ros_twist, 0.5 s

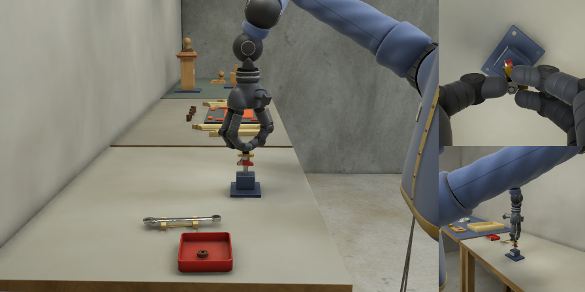R 575 -67 119, 0 0 -100, 76 65 -1, 4, tips 0 -15 159, 15 8 158, -15 14 161. Base. Camera 447 1229 440, 15 -96 -23, -99 -15 -1

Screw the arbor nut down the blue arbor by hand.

twist: {linear: {x: -0.005, y: -0.011, z: 0.000}, angular: {x: 0.01, y: 0.00, z: 1.66}}
gripper: {position: 0.014}
thumb: {thumb_x: 0.000, thumb_y: -0.005, thumb_z: 0.000}
index: {index_x: 0.000, index_y: 0.015, index_z: 0.004}
middle: {middle_x: 0.000, middle_y: 0.003, middle_z: -0.001}
cmd_vel: {linear: {x: 0.000, y: 0.000}, angular: {z: 0.000}}
